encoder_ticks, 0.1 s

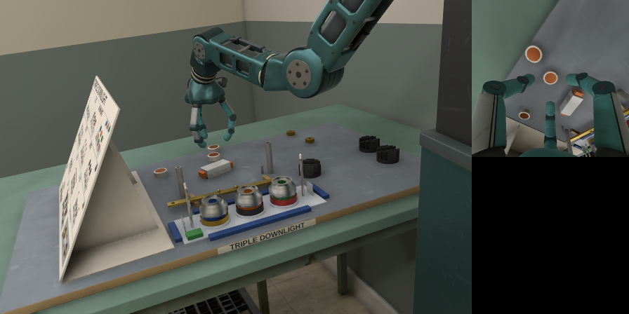R joints -36 32 76 -11 -70 -164, 525 301 898, 0 -1 -100, -94 -34 0, 60, tips 0 -38 152, 33 19 153, -33 19 152. Torso joints 719. Base. Camera -470 389 1219, 92 -13 -36, -19 -98 -11
1635,2409,2916,1919,1257,186,60,0,-38,152,33,19,153,-33,19,152,719,0,0,2048

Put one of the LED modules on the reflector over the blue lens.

1636,2405,2909,1921,1269,188,58,0,-36,152,31,17,153,-31,18,152,719,0,0,2048
